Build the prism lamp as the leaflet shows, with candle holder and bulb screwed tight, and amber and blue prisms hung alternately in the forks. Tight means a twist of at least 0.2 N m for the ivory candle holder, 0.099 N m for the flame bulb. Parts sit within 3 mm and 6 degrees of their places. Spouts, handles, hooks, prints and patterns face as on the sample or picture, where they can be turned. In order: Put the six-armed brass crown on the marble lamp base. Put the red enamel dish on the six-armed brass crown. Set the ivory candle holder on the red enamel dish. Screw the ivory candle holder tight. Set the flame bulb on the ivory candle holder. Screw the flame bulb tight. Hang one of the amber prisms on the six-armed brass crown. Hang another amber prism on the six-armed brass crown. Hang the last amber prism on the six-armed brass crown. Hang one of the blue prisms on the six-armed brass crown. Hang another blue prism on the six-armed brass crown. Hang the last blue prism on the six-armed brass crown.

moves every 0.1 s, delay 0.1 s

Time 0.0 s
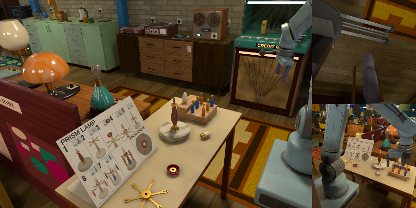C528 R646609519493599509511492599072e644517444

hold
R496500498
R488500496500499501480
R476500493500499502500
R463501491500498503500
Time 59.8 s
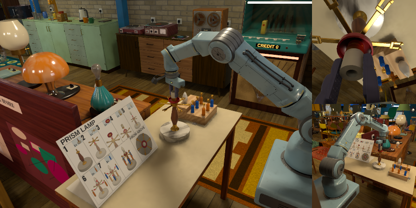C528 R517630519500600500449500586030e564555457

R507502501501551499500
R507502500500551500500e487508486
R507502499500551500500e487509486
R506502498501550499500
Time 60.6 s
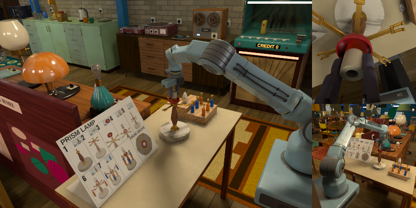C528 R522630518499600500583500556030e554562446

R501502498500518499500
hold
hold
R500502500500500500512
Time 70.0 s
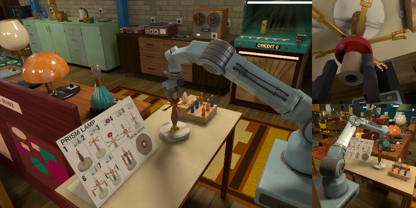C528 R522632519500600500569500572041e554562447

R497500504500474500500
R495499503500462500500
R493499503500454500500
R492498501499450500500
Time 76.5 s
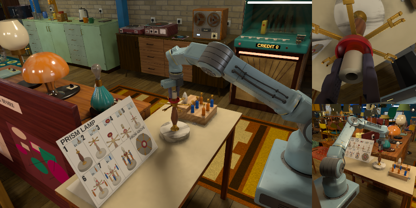C528 R522632518500600500590501544029e553563444

hold
hold
hold
R501500500
R502500501500498500500
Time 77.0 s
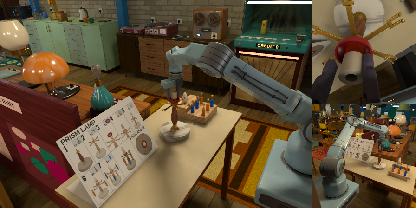C528 R522632518500600500590500544042e552563444

R501500503500487500500
R499500505499474500500
R496499505499461500500
R494499505500452500500
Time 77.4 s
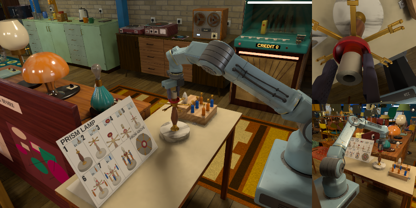C528 R523632519500600500579500561042e554562446

R493499504500449500500
R492499503500449500500
R492499501499449500500
R491499500499448500500
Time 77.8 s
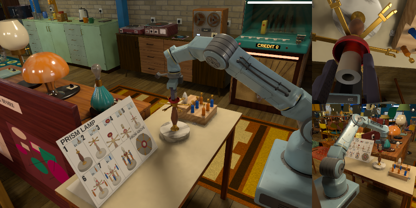C528 R520632521500600500526500597042e559559453

R492499498500449500500
R493499496500449500500
R493499495499448500500
R495499495499451500500
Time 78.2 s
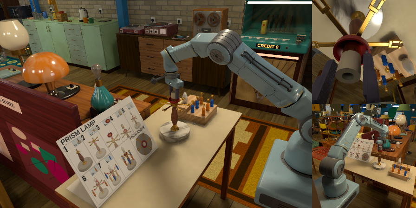C528 R516631520500600501441500581042e563556457

R497499494500458500500
R499499494500467500500
R500500496499481500500
R502501499
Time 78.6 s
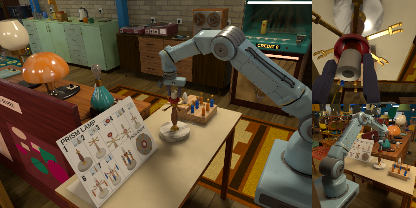C528 R515631518500600500405500530042e566554460

hold
hold
hold
R500500500500500500485
hold
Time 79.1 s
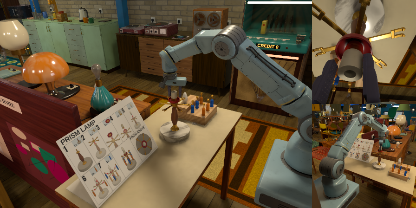C528 R515631517500600500403500525042e567553460

hold
hold
hold
hold
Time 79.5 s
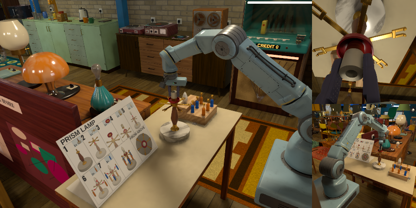C528 R516631517500600500403500525029e567553460

R498500501501504500496
R499501502501513500500
R500502502500522500500
R501503502500529500500
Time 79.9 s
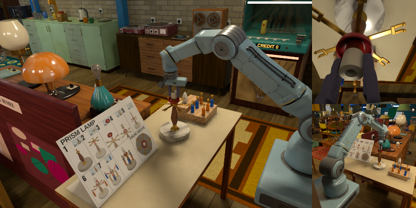C528 R516631518500600500407500536030e567553460

R501503502500531499500
R502504502500526499500
R502503502500523500500
R502503502500522500500
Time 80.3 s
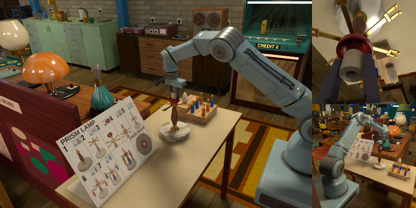C528 R517631519500600500428500569030e565555458

R502503501500519499500
R501503501500515500500
R501503500500510500500
hold
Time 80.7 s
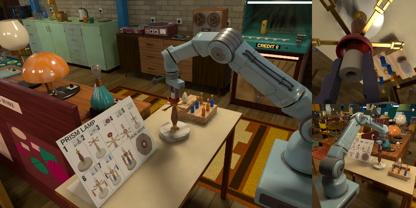C528 R517631519499600500446499584030e563555457

R500502500500503499500
hold
hold
R501502501500509500500
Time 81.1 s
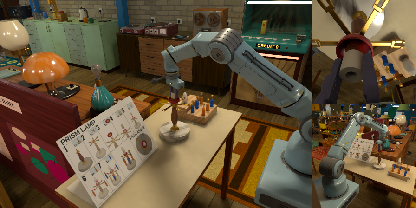C528 R517631519500600500448500586030e563556456

R502502501500519500500
R503502501500527500500e492506492
R503502501500531500500
R503502501500529500500
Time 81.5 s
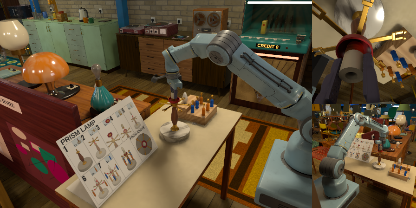C528 R518631520500600500475500597030e561557455

R503502500500524499500
R503502500500522499500
R503502500500522500500
R503502500500518500500
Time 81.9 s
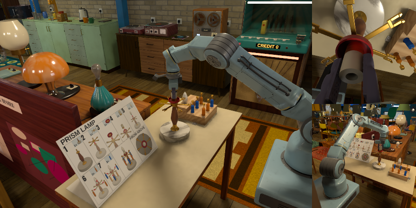C528 R519632520500600500509500600030e559558452

R502501500500512500500
R501501500500507500500
hold
R500501500
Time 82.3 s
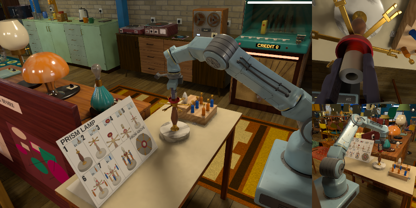C528 R520632520500600500523500597029e558559451

hold
R500501500500503500500
R501501500500510500500
R502501499500518500500
R503501499500526500500
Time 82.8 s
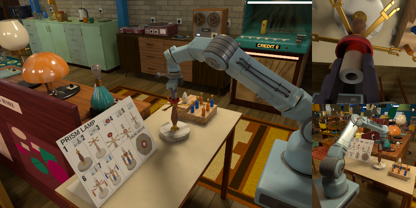C528 R520632519500600500532500595030e558559451

R503501498500531499500
R503501498500528499500
R502501498501523500500
R502501498501522500500
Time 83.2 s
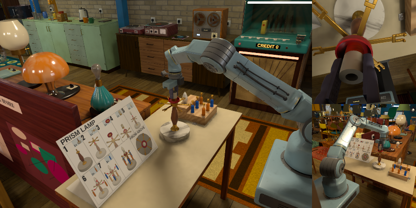C528 R522632519500600500567500575030e555561448

R501501498501521500500
R501501498500517500500
R500501499500512500500
R500500499
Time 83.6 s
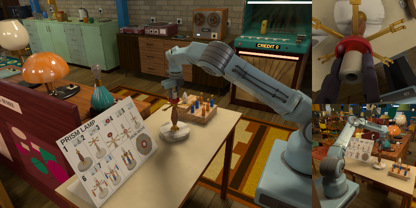C528 R522632518500600500584500554030e553563445

hold
R500500500500501500500
hold
R500500500500501500512
hold
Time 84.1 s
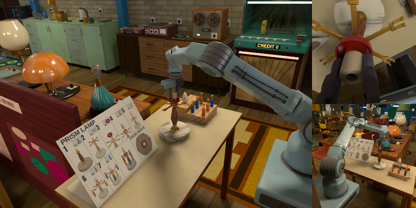C528 R522632518500600500586500552029e553563445

hold
hold
hold
R501500500
R502500501500498500500
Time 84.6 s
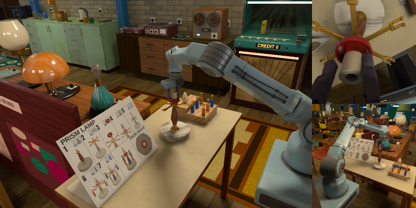C528 R522632518500600500586500551042e553563445

R501500503500487500500
R499500505500473500500
R496499505500461500500
R494499505500453500500
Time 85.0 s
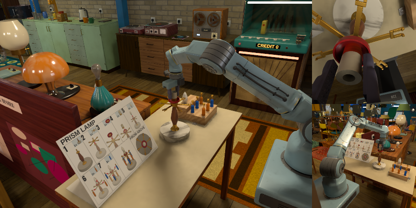C528 R522632519500600500568500573042e554562447

R492500503500450500500
R492499502500448500500
R492499500499448500500
R492499499499449500500
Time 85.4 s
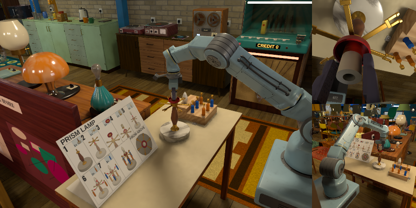C528 R519632521500600500497500600042e559559453

R492499498499449500500
R492499496500448500500
R494499495500449500500
R496499493499450500500
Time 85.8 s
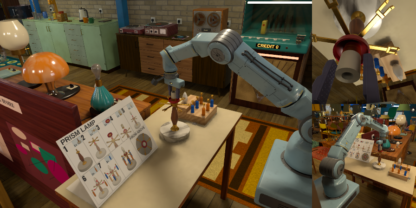C528 R516631519500600500428500569042e563556458

R497500494499457500500
R499500495500467500500
R501500496500482500500
R502500498
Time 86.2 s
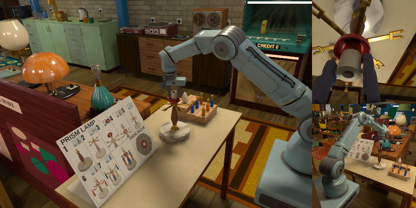C528 R515631517500600500402500518042e567554460

hold
hold
R500500500500501500485
hold
hold
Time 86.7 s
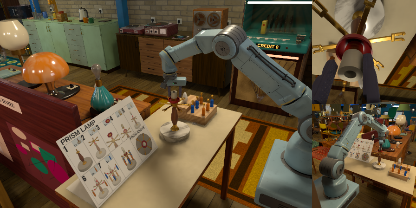C528 R515631517500600500401500516041e567553460

hold
R498500500500501500500
R499501501500508500500
R500502502500517500496
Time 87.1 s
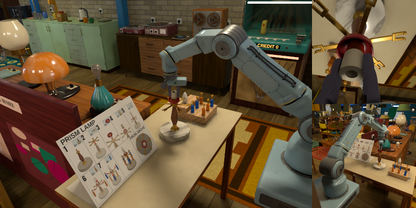C528 R516631517500600500401500517030e567553460

R501502502500526500500
R501503503500531500500
R502503503500528500500
R502503503500524499505
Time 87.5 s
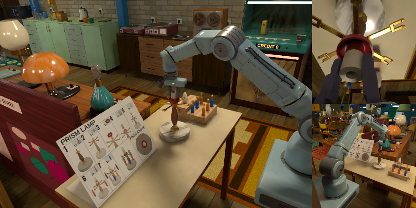C528 R516631518499600500413499549030e566554459

R502503503500522499500
R502503502500521499500
R502503501500517499500
R501503501500512500500
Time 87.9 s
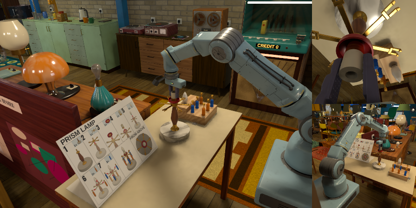C528 R517631519500600500433500574030e564555457

R501503501500507500500
hold
hold
R500502500500502499512
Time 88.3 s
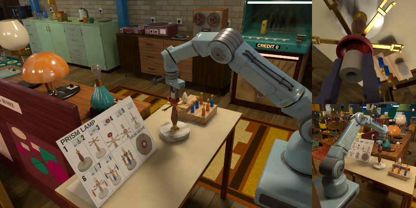C528 R517631519500600500440500580029e563556457

hold
hold
R501501500
hold
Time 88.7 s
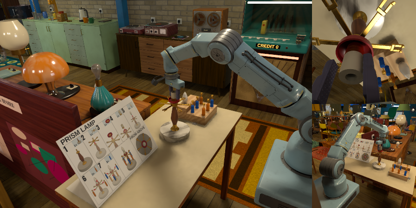C528 R517632519500600500441500581042e563556457

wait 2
R500499501
R499495502
R499489502
R499482503500498500500
R500474505500495501500
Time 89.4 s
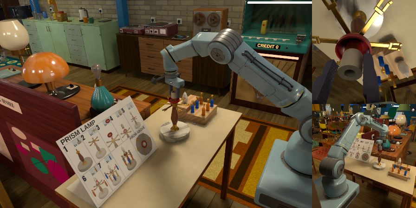C528 R517630520500600500442500581042e563556457

R502472511500491501508
R505474519500486500500
R508482527500483500500
R510492532500482500500
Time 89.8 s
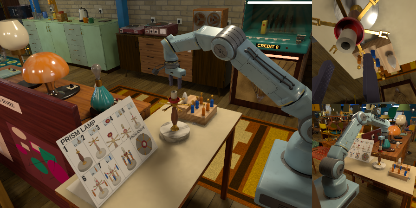C528 R518618525500600500431500572050e567554461

R511499536500482500500
R511507536500482500500
R510514533500482500500
R509520530500483500500
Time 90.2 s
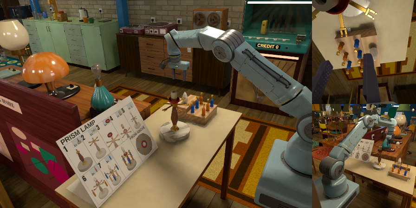C528 R522616538500600500416500554050e570561474

R509525530500482500500
R509527527500482500500
R509528525500483500500
R508530523500482501500
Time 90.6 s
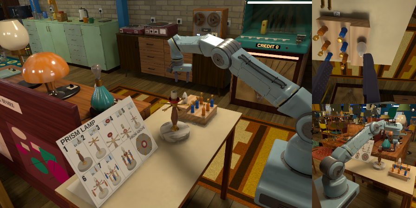C528 R527627552500600500403500525050e573572485

R508533522500482501500
R507532520500482500500
R506533518500483500500
R506534515500484500500
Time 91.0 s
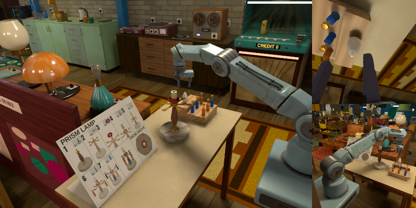C528 R531641562500600500400500498050e575585494

R504528510500488500500
R502521506500492500500
R502513503
R501505501501499500500
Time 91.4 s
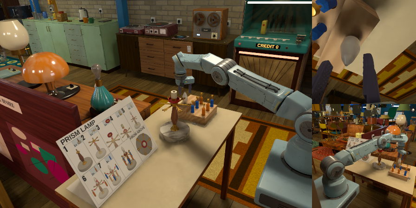C528 R533653567500600499402500478050e577597499

hold
R499499499
hold
R500501500
